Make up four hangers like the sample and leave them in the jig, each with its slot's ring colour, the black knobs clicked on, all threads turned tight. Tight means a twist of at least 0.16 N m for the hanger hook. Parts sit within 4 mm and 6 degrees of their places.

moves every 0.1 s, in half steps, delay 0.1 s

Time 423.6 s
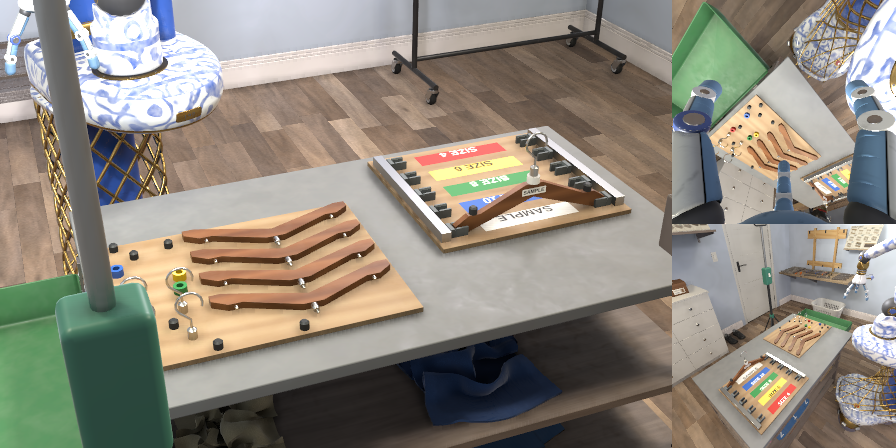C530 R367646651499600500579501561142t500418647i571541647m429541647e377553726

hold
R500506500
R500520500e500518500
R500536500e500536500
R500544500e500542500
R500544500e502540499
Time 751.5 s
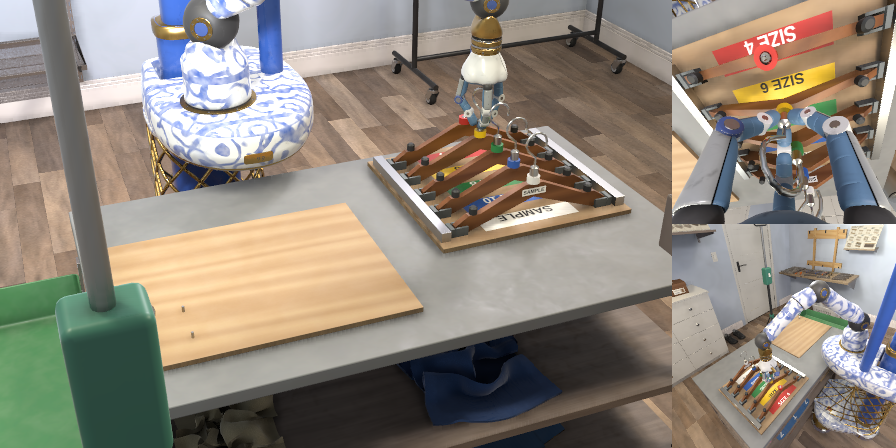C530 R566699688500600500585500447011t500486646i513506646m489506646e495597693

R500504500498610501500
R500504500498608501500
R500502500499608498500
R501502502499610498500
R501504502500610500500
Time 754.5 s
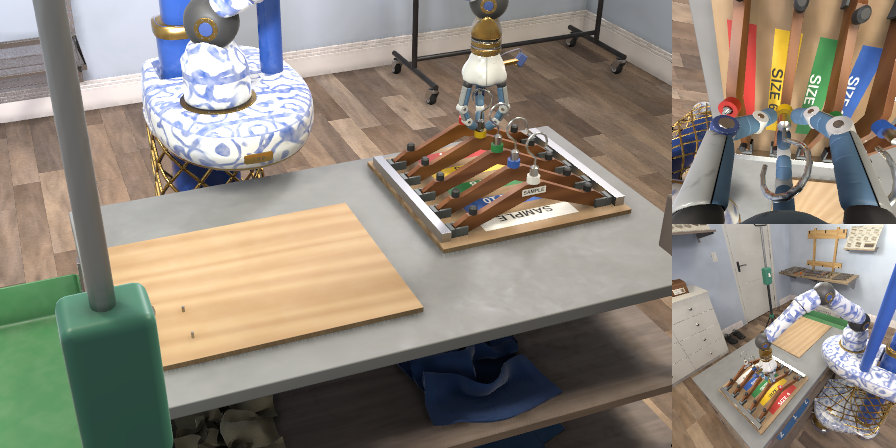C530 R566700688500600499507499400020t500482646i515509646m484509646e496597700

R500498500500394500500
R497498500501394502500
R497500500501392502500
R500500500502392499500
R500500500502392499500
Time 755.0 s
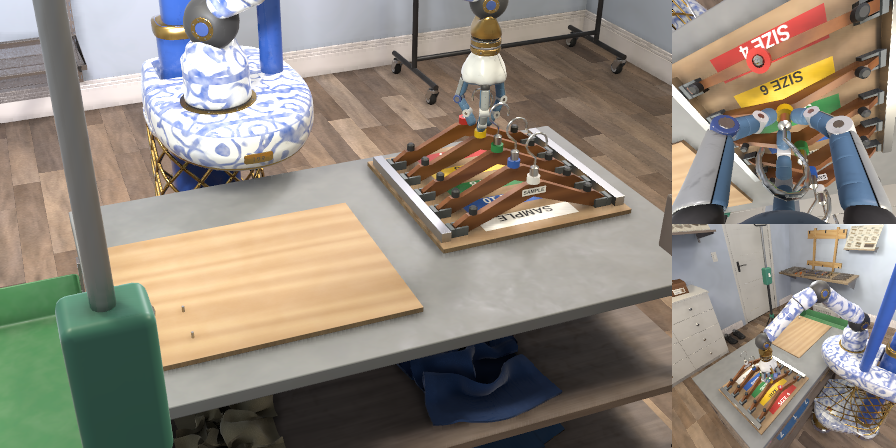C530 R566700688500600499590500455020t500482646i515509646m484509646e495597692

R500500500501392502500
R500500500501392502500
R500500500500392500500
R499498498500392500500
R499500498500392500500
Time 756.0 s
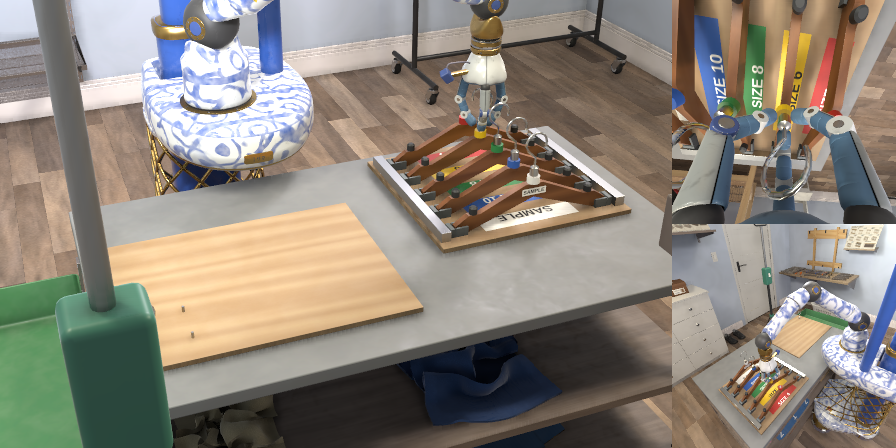C530 R566700688500600499495501600020t500482646i515509646m484509646e494603677

R499500498502392499500
R497498500502392499500
R498500501500392500500
R500500500500394500500
R500500500500400500500
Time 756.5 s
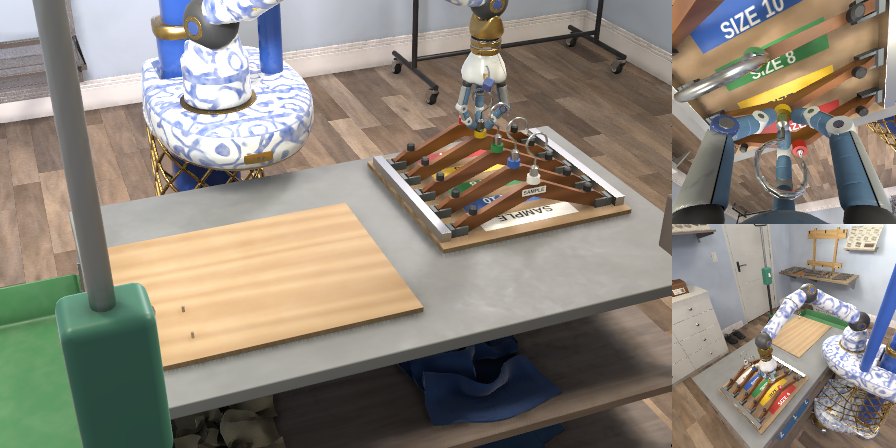C530 R566700688500600499411500545020t500482646i515509646m484509646e493607670

R500498500500414500500
R500500500500450500500
R500500500500484500500
hold
hold
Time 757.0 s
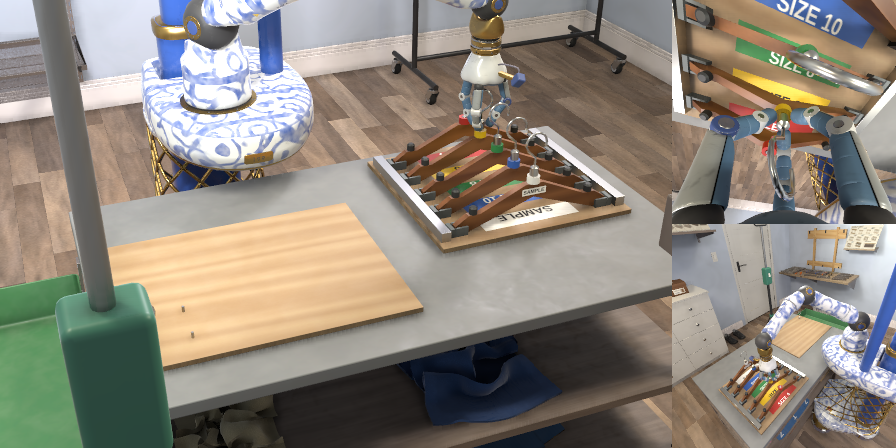C530 R566700688500600499401500485020t500482646i515509646m484509646e493610667

R499500498502500499500t500502500i499499500m502499500
R499500498502498499500t500504500i497498500m504498500
R500498500500498500500
Rt500499500i496498500m504498500
R500500500500504500500i496498500m499500500
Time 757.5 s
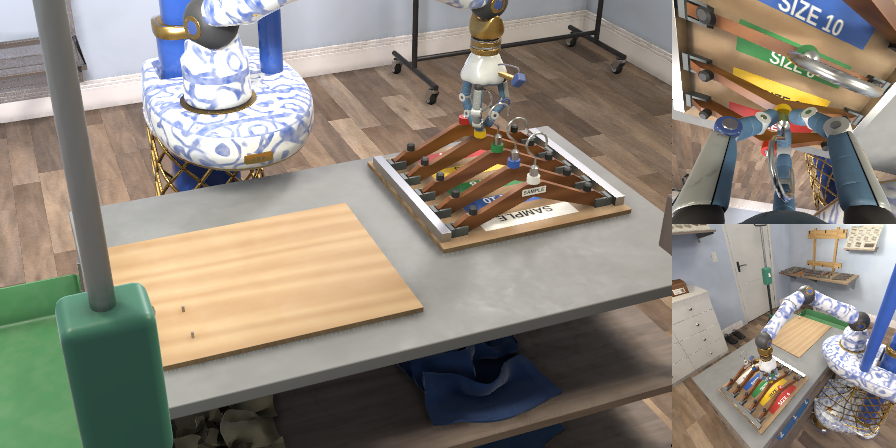C530 R566700688500600499401500484014t500485646i513507646m487508647e493610666

R500500500500516500500m499500500
R500500500500552500500t500503499i497499498m504497498
R500500500500590500500t500507498i494497496m509495496
R498500501500606500500t500510496i491495494m513492493
R501500502500608500500m510493494
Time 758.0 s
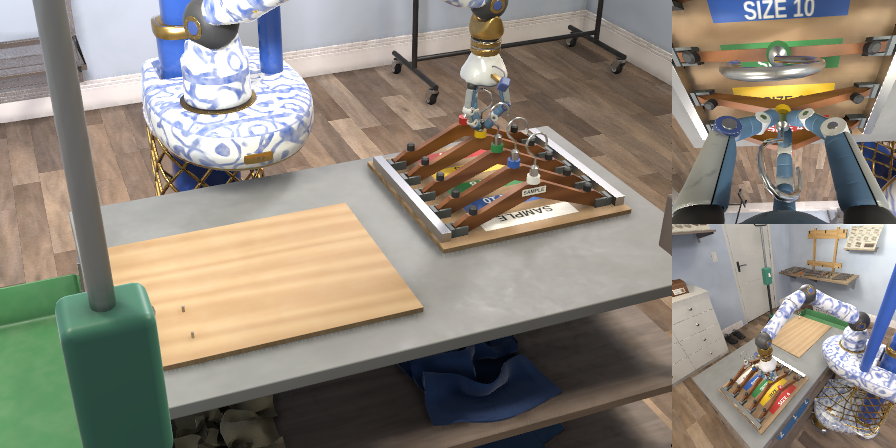C530 R566700688500600500406500533011t500485646i511505646m489509646e493608669

R500498500498608501500i490496495m508491495
R500498500498608501500t500507497
R501500502500608500500
R500498500500608500500i490497495
R500498500500608500500
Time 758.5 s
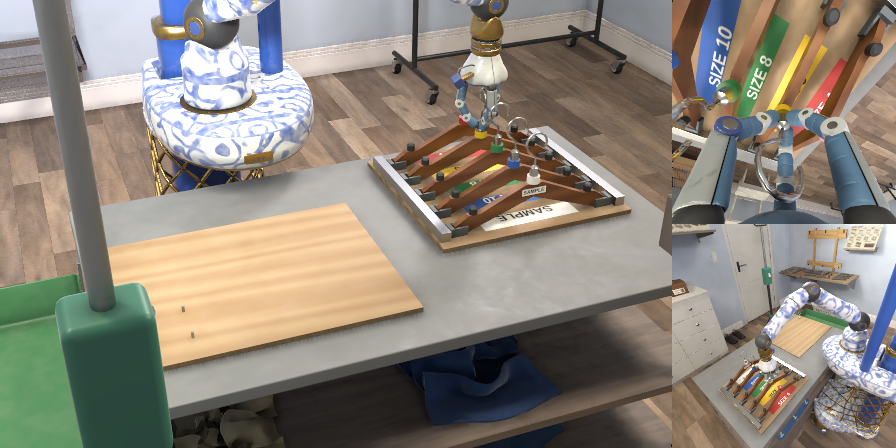C530 R566700688500600500471500596010t500485646i511505645m490509646e494603676

R500500500500608500500
R498500501498608501500m507490495
R498500501498608501500
R500500500500608500500
R500500500500608500500
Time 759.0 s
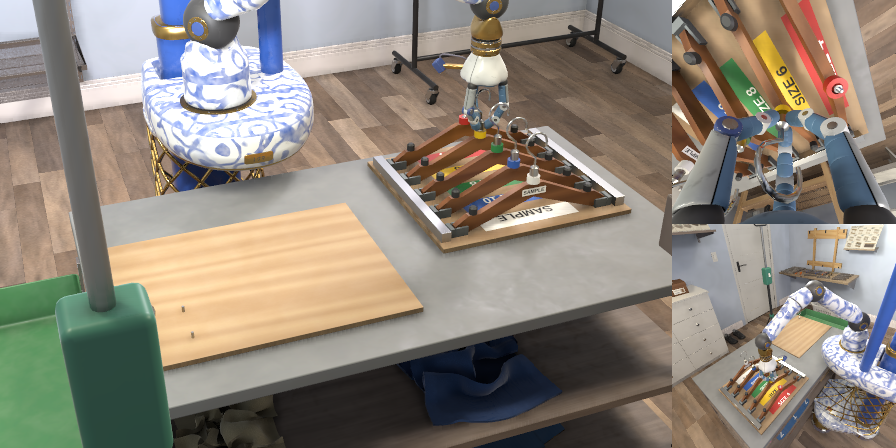C530 R566700688500600500575500566010t500485646i510505645m489508646e494600684

R500500500500608500500
R500500500500608500500
R499500498498608501500
R498500501498608501500
R498500501500608500500
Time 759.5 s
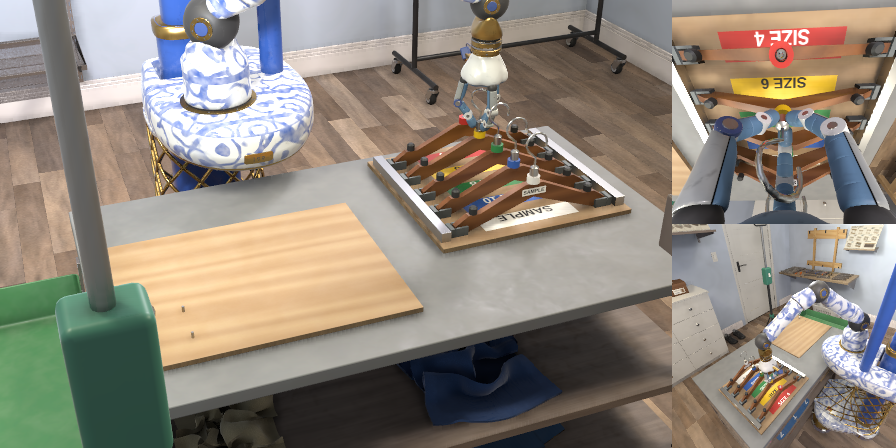C530 R566700688500600499595500468010t500485646i510505645m489508646e495598691

R500500500500608500500
R500500500500608500500
R500500500499608498500
R500500500499608498500t501508496i491498496m507490495
R500502500500608500500
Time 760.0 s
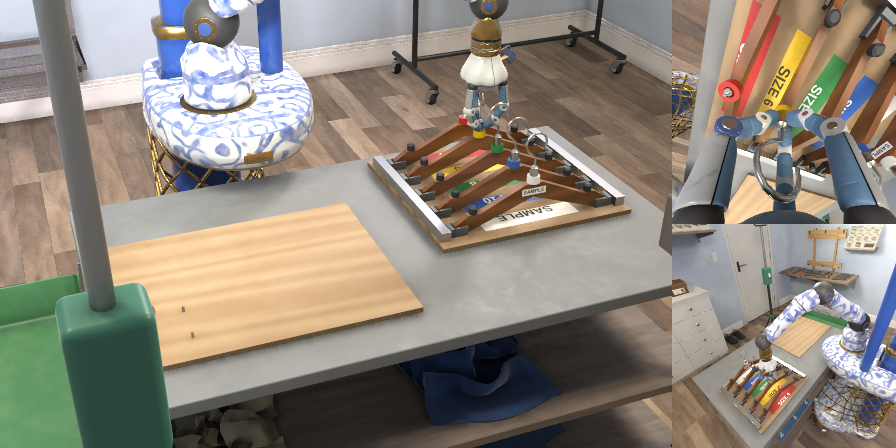C530 R566700688500600500520500402010t500485646i510505645m489508646e496597699

R500502500500608500500
R500500503498608501500
R500502503498608501500
R500502500500608500500t501508496i493497496m508490494
R500502500500608500500
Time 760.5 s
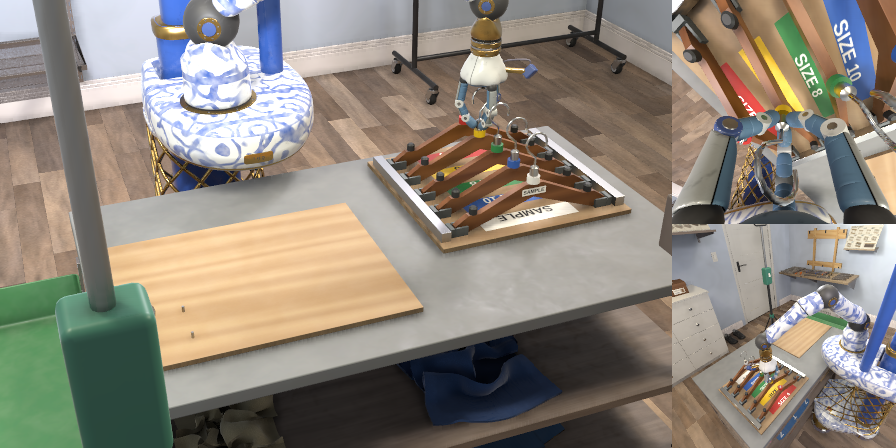C530 R566700688500600499425500434010t500486646i509506645m488507647e497598707

R501502502500606500500
R501502502500596500500
R503502500500580500500
R503500500498546501500
R503500500498514501500
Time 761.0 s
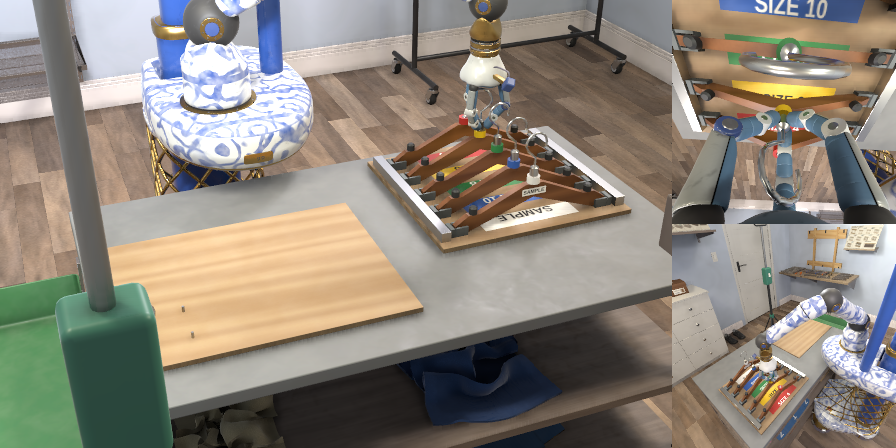C530 R566700687500600500401500515010t500486645i510507645m489508646e498599714

R501502502500502500500t501507497i493495496
hold
hold
R503502500500500500500t501505498i494497497m506493496
Rt500502499i498499499m502497499
Rt500499500i501500500m499500500e501504507
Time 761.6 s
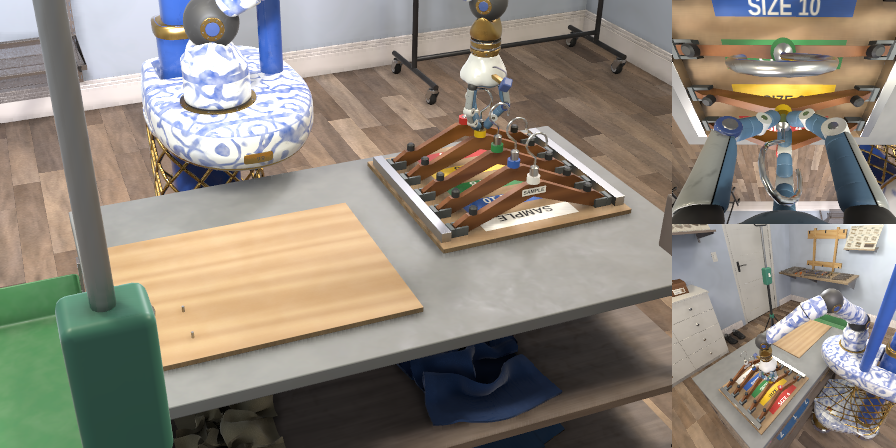C530 R566700687500600500402500519010t500486645i510506645m489508646e499600715

R501502502500490500500t500498500i501500500
R501502502500450500500t500498500i501500500m498500500
R500500500500410500500
R500498500500394500500
R500498500502392499500
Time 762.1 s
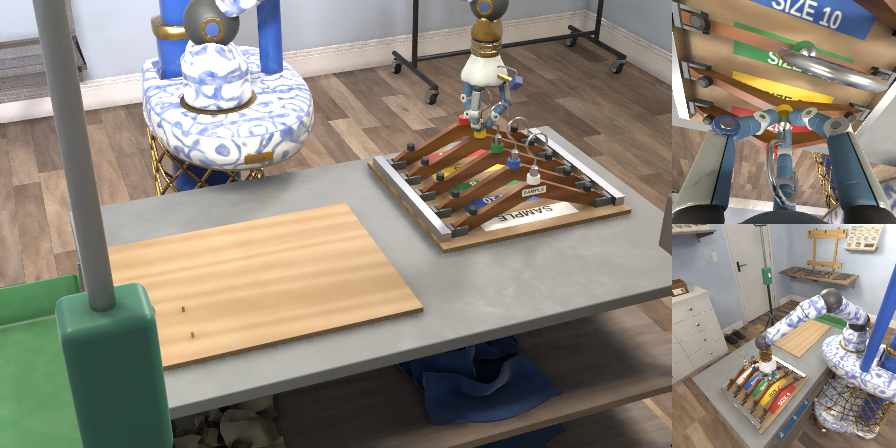C530 R566700688500600499402500483015t500484645i513508646m487509647e499600713

R499498498502392499500t500501500
R499498498500392500500
R500500500500392500500i500500499m499500500
R500500500502392499500
R500498500502392499500
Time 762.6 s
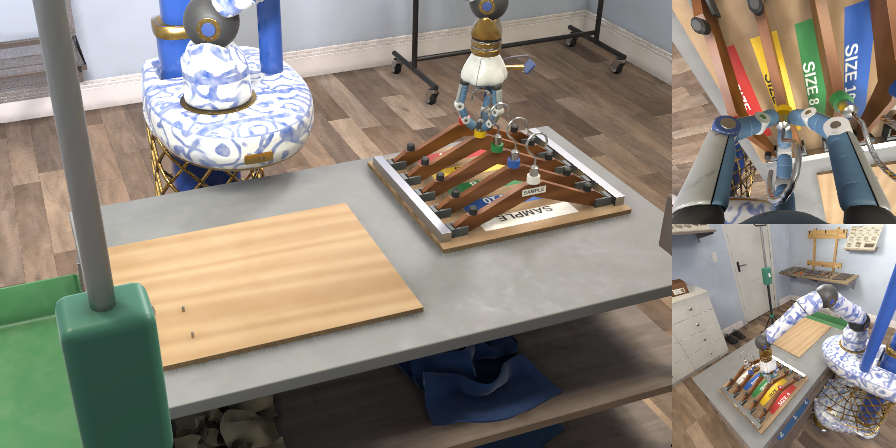C530 R566700688500600499466499406015t500484646i513507646m486509647e497598705

R500498500500392500500
R499498498500394500500
R497500500501394502500
R498500501500392500500
R500500500500392500500
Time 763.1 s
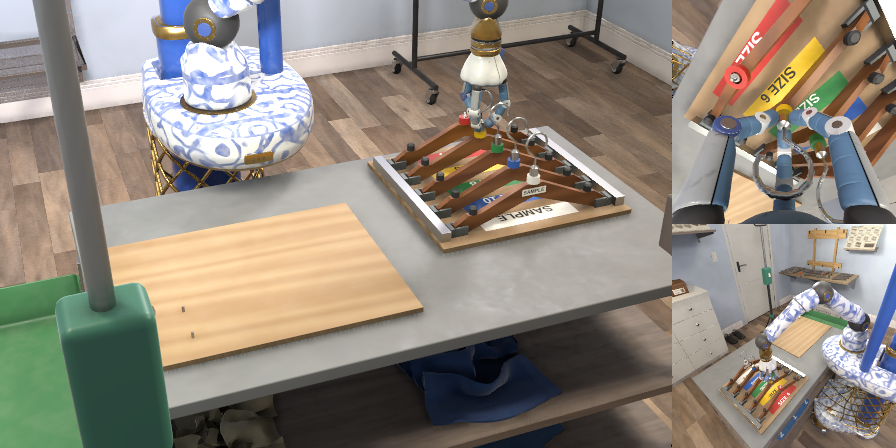C530 R566700688500600499563500423016t500485645i513508645m485509647e496597697

R500498500501392502500t500499500i501500501
R500498500501392502500i501501501m499500500
R500498500502392499500t500498501i501501501
R499500498502392499500
R499500498500392500500i501501501
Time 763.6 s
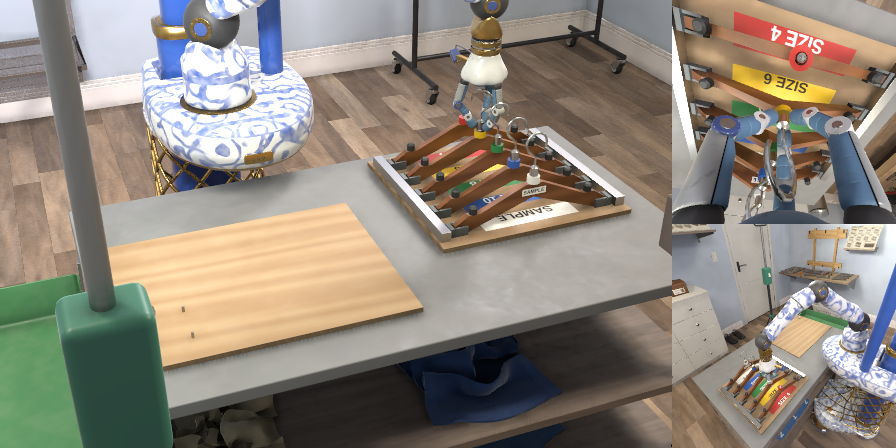C530 R566700688500600500599500517018t500483646i514508646m485509647e495598689

R500500500500392500500t500499500i502501500
R500498500500394500500
R499498498500392500500i501500500
R500500500500392500500
R500500500500392500500
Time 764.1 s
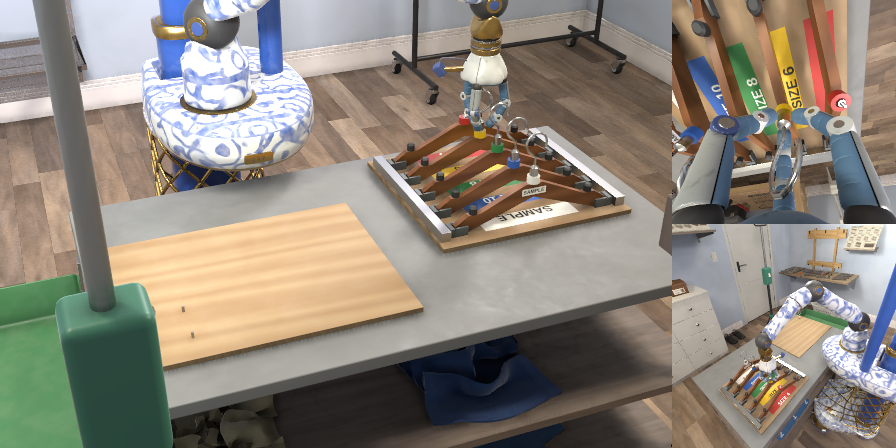C530 R566700688500600499535501594020t500482646i516509646m485509647e494600681

R500500500501392502500
R497500500501392502500
R500498500500392500500
R500498500502392499500
R500500500502394499500
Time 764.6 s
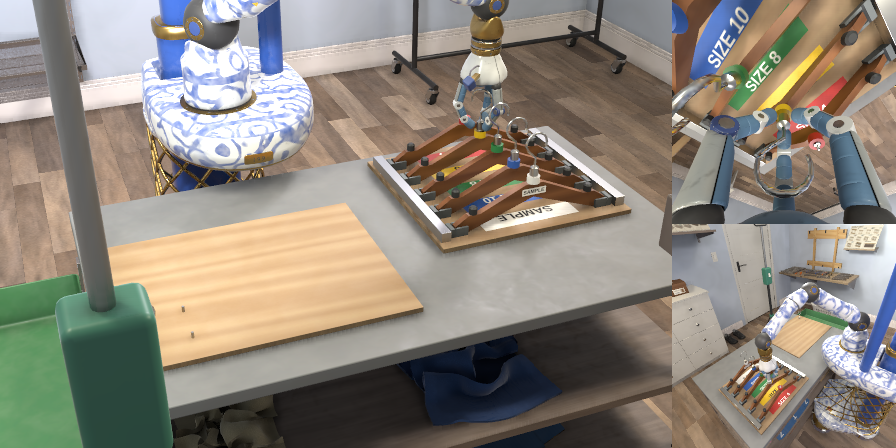C530 R566700688500600499437500577020t500482646i516509646m485509647e493605674

R499500498500394500500
R500498500500402500500
R500500500500416500500
R500500500500452500500
R498500501500484500500
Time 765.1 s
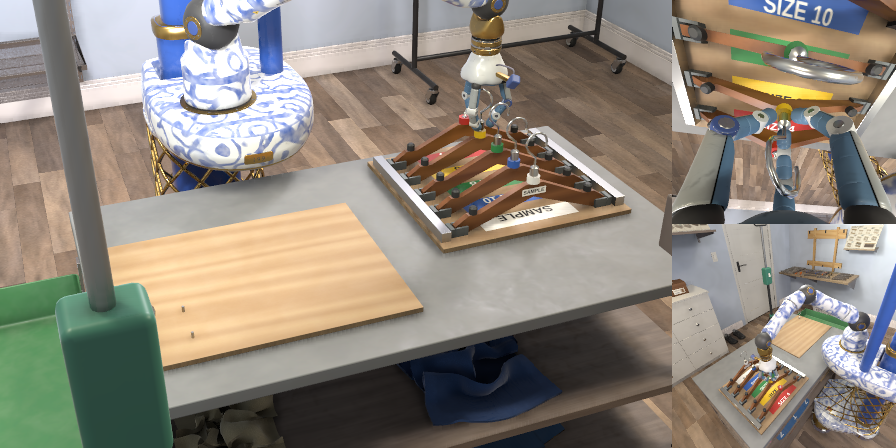C530 R566700687500600499400500494020t500482646i516509646m485509647e493609668

hold
hold
Rt500502500i498499500m503498500
R500500500500498500500t500504500i496498500m505497500
Ri496498500
Rt500504500i496498500m505497500
